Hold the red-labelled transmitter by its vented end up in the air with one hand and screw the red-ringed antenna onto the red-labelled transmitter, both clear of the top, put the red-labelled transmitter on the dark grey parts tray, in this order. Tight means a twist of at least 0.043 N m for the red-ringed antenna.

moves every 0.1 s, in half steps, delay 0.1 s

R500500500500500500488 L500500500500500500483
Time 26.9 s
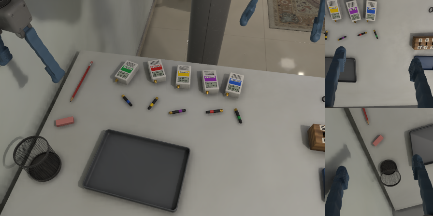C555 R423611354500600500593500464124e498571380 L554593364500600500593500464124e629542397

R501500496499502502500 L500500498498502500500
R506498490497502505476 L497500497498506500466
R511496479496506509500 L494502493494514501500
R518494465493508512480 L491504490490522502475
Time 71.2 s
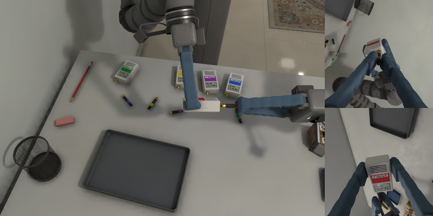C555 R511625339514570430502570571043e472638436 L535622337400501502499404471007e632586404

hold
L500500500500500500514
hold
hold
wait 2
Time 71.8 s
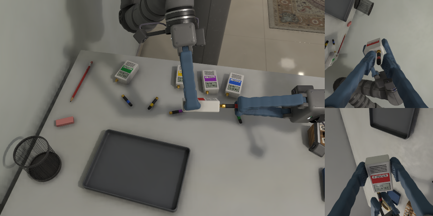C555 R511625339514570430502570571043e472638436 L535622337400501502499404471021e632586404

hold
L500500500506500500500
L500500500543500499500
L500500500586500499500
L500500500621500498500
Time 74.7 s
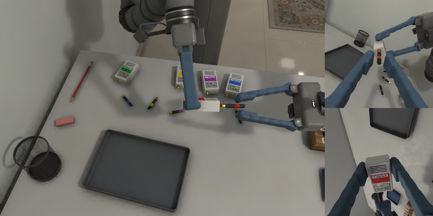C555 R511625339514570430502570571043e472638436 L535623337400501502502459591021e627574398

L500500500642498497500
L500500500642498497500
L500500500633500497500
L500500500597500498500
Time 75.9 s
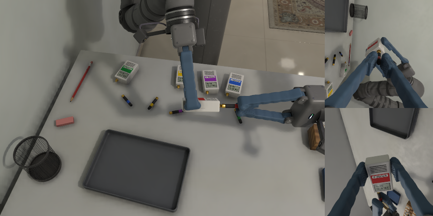C555 R511625339514570430502570571043e472638436 L535622337400500502500400502007e626572397

L500500500492500500500
L500500500455500501500
L500500500412500502500e512512505
L500500500379500502500e517520510
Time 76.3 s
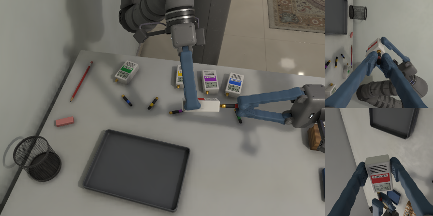C555 R511625339514570430502570571043e472638436 L535622337400501502500401514007e626572397

L500500500365500503500
L500500500360500502500
L500500500358500503500
L500500500358502503500
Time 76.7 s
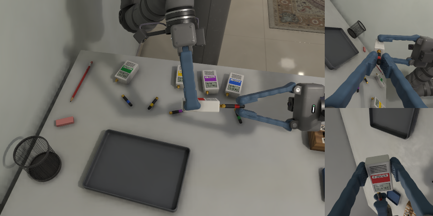C555 R511625339514570430502570571043e472638436 L535622337400501502501437577007e629575399

L500500500358502503500
L500502500358502503500
L500500500358500503500
L500500500358500503500
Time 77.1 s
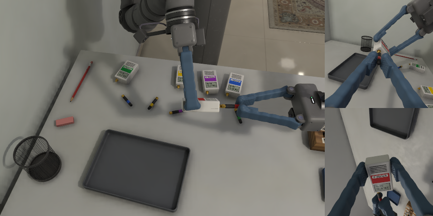C555 R511625339513570430502570571043e472638436 L535622337400501502502511599007e630578400

L500500500358500503500
L500500500358502503500
L500500500358502503500
L500500500358502503500e501508504
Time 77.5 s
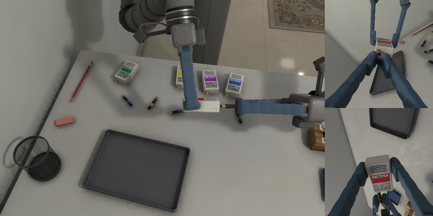C555 R511625339513570430502570571043e472638435 L535622337400501502502579562007e631581401

L500500500358500503500e500498500
L500500500358500503500e500496498
L500500500358500503500e500496498
L500500500358500501500
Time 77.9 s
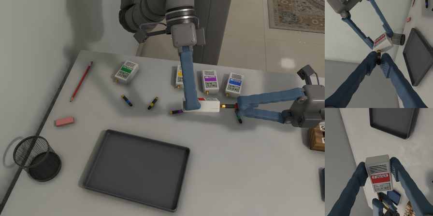C555 R511625339513570430502570571043e472638435 L535623337400500502500600497007e631582402

L500500500358500501500e500498500
L500500500358500501500
L500500500358502503500e498498499
L500500500358502503500e498496499
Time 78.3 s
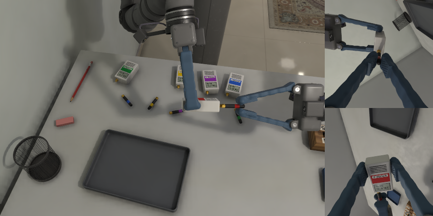C555 R511625339514570430502570571043e472638436 L535622337400500502499560420007e632582402

L500500500358502503500e498496499
L500500500358500503500e500496498
L500500500358500503500e502498500
L500500500358500503500
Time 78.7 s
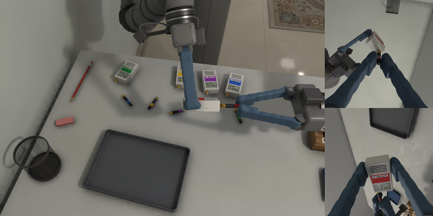C555 R511625339514570430502570571043e472638436 L535623337400500502498485401007e631582402

L500500500358500501500
L500500500358500503500
L502500500367500503500
L502500500403500502500
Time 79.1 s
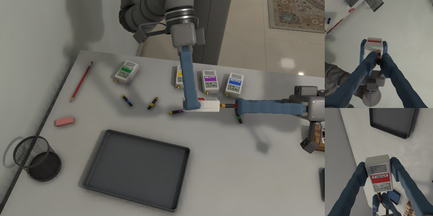C555 R511625339514570430502570571043e472638436 L535622337400501502498419442007e632583402

L500500500445500502500
L500500500
hold
hold
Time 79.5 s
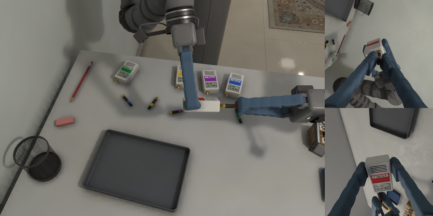C555 R511625339514570430502570571043e472638436 L535623337400500502499404472007e632586403

hold
L500500500502500500514
hold
hold
L500500500500500500500
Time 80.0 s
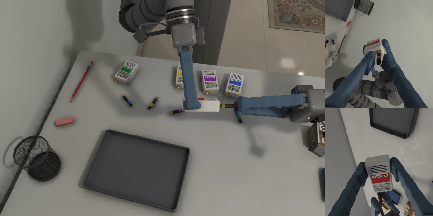C555 R511625339514570430502570571043e472638436 L535623337400501502499404471020e632586403

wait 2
L500500500523500500500
L500500500565500498500
L500500500605500498500
L500500500629500496500
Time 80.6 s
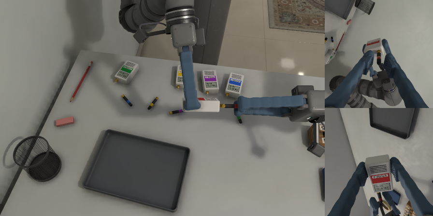C555 R511625339514570430502570571043e472638436 L535623337400500502499406466021e632585403

L500500500638500498500
L502498500640498498500
L500500500642498497500
L500500500642500497500
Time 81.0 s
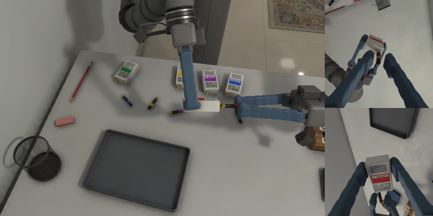C555 R511625339514570430502570571043e472638436 L535622337400500502498450413021e631582402

L500500500642500497500
L500500500640500498500
L500500500640500498500
L500500500640500498500
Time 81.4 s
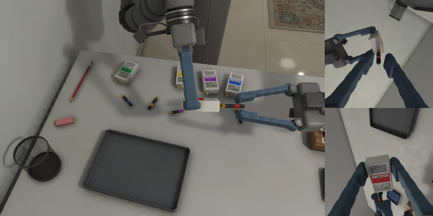C555 R511625339514570430502570571043e472638436 L535622337400501502498536407021e630579400

L500502500642500497500
L500500500642500497500
L500500500642500497500
L500500500640500498500
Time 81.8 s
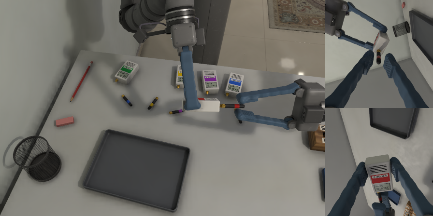C555 R511625339514570430502570571043e472638436 L535622337400501502499587451021e629576399

L500500500640500498500
L500498500640498498500
L500500500642498497500
L500500500642498497500e502500501
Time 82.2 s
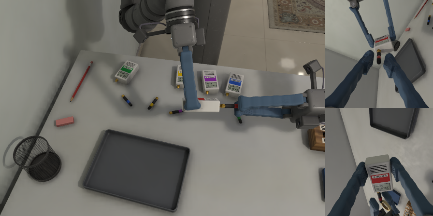C555 R511625339514570430502570571043e472638436 L535622337400500502501593537021e627574398

L500500500642500497500e502506501
L500500500640500498500e500502500
L500500500640500498500e500502500
L500502500642500497500
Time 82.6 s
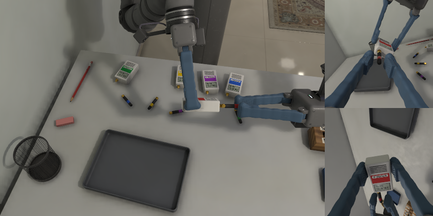C555 R511625339514570430502570571043e472638436 L535622337400501502502539592021e628574398

L500500500642498497500
L500500500642498497500e504502501
L500498500640498498500e504502501
L500500500640498498500
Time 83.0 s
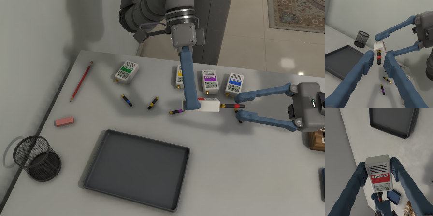C555 R511625339514570430502570571043e472638436 L535622337400501502502462592021e627573398

L500500500642498497500
L500500500642500497500
L482500501617500499500
L449500501574500500500
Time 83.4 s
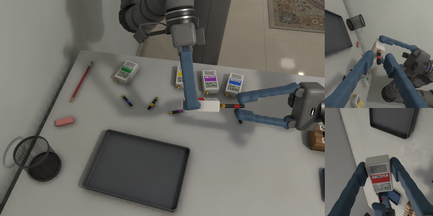C555 R511625339514570430502570571043e472638436 L535622337400501502500407538021e627573398

L433500503535500499500
L449500501
L475500500
hold
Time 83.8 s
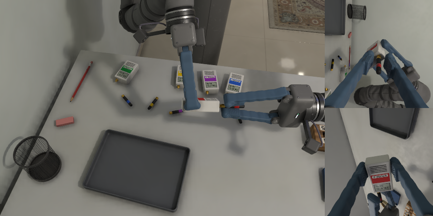C555 R511625339514570430502570571043e472638436 L527622337400500502500400506021e622573396

L498500500500500500479
hold
hold
hold
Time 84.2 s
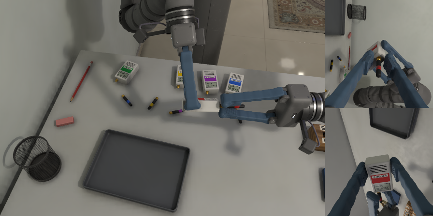C555 R511625339514570430502570571043e472638436 L526622337400500502500400506021e621573396

hold
hold
L500500500475500500500
L500500500434500500500
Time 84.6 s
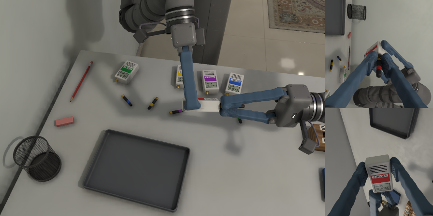C555 R511625339514570430502570571043e472638436 L526622337400500502500400506007e621573396

L500500500393500502500
L500500500370500502500
L500500500362500502500
L500500500360500502500
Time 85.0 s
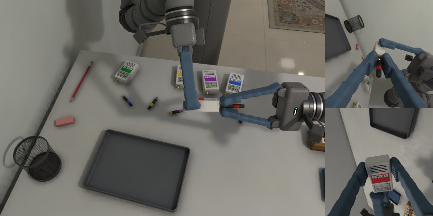C555 R511625339514570430502570571043e472638436 L526622337400501502501419558007e622574397

L500500500360502502500
L500502500358502503500
L500500500358502503500
L500500500358500503500
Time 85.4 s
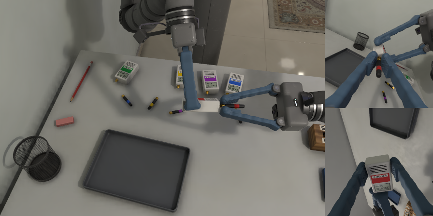C555 R511625339514570430502570571043e472638436 L526622337400501502502484599007e623576397

L502500500360500502500
L502500500360500502500
L500500500358500503500
L500500500358502503500
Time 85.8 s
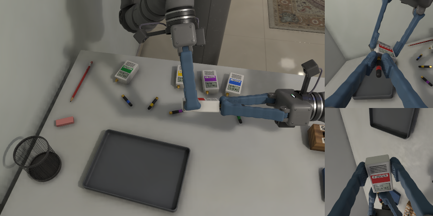C555 R511625339514570430502570571043e472638436 L526622337400501502502559581007e625579399

L500500500358502503500
L500500498360500502500
L502502500360500502500e503510505
L502500500358500503500e502504501
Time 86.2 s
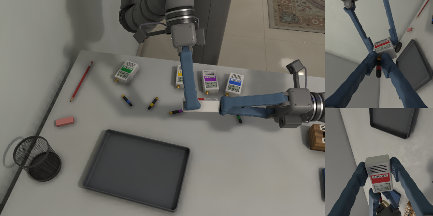C555 R511625339514570430502570571043e472638436 L526622337400501502501597524007e626582400

L502500500358500503500e500498500
L500500498358500503500e500498500
L500500500360500502500
L500500500358500501500e500500500
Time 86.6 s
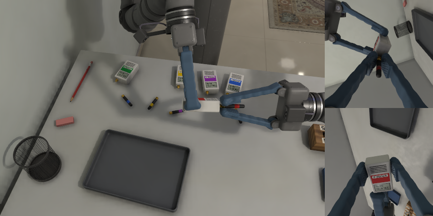C555 R511625339514570430502570571043e472638436 L526622337400500502499586448007e626582400

L502500500358500501500e502498500
L502500500358500501500e500494498
L502500500358500503500
L500500500358502503500e498498499
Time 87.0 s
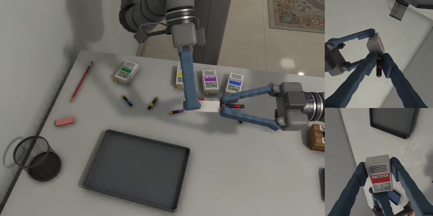C555 R511625339514570430502570571043e472638436 L526622337400501502498523403008e626582400

L500500500381500503500e498498499
L500500500424500501500e497494497
hold
L502500500
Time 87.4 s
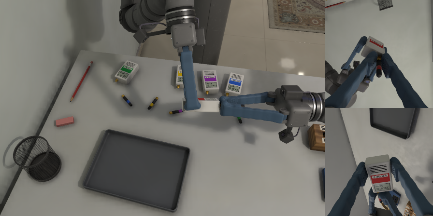C555 R511625339514570430502570571043e472638436 L526622337400500502498455411008e626582400

hold
hold
L502500500453500502500
L502500500416500501500
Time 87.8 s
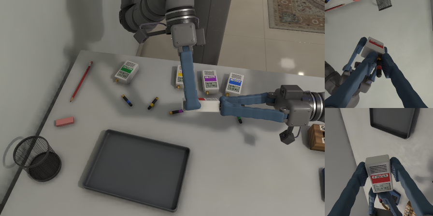C555 R511625339514570430502570571043e472639436 L526622337400501502498453412008e626582400

L502500500416500501500
L502500500449500501500
hold
L500500500
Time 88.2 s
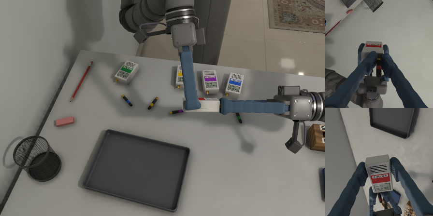C555 R511625339514570430502570571043e472638436 L526622337400501502498422437008e627583401

L500500500498500500500
hold
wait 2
L500500500459500500500
L502500500424500501500
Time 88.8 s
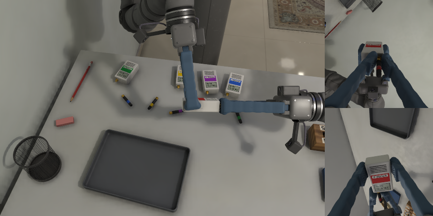C555 R511625339514570430502570571043e472638436 L526623337400501502498421439008e627584401

L502500500424500501500
L502500500453500502500
hold
hold
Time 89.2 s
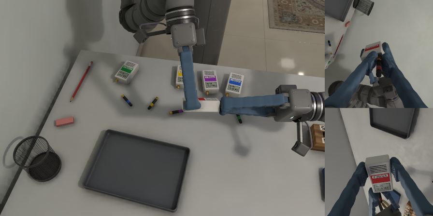C555 R511625339514570430502570571043e472638436 L526622337400501502499405470007e627585402

hold
hold
L502500500500500500521
hold
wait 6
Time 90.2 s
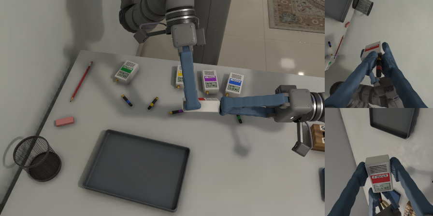C555 R511625339514570430502570571043e472638436 L526623337400501502499404471009e627586402

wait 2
L502500501
L511500501
L525500500
L543500499
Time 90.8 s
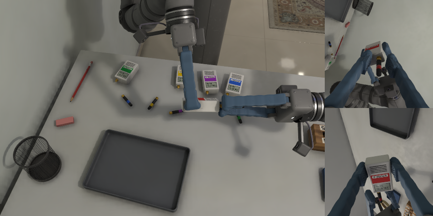C555 R511625339514570430502570571043e472638436 L527623337400501502499404471028e628586402

R496502499502502500500 L562498499
R488506495506502499500 L579494501
R475516490514506497500 L585490503
R461526483521508495500 L584488506
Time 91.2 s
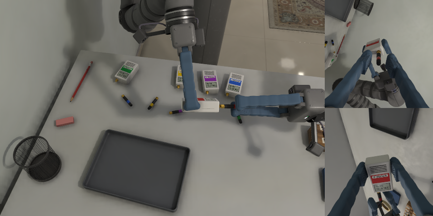C555 R511625339514571431503570572043e472638435 L534622337400501502499404471028e633585403

R445538477529512493500 L572488507
R429546473536514489500e481478457 L553490505
R420552469540516488500e484476454 L534492504
R416556468543518489500e494474450 L517496502
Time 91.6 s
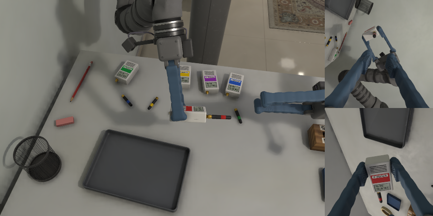C555 R504630336513578439508561579043e469636430 L547621338400501502499404471028e641583406

R416556468543520491500e491470447
R416556468543520491500
R416554468544520493500 L502500500
R416554468544520495500
